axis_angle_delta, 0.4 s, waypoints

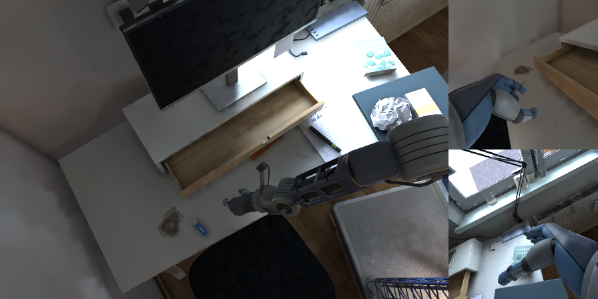R 621 13 320, 13 90 -43, 92 -27 -30, 81, tips 13 -10 103, 18 89 104, 3 90 105, -11 90 102. L 313 784 98, 51 11 -86, 28 -96 5, 23, tips 13 -16 104, 13 -68 105, 5 -36 63, -8 -34 56. Camera 84 819 1038, 38 -4 -93, -24 -97 -6

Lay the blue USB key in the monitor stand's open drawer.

right rotation: 0.32 -0.86 -0.40 0.1
left position: -6.7 7.9 -1.8; rotation: 0.13 0.29 0.95 8.7; gripper: 0.0; thumb: 0.2 -2.6 -0.8; index: 0.3 2.9 -0.8; middle: 0.0 0.0 -0.2; ring: 0.0 0.0 -0.2
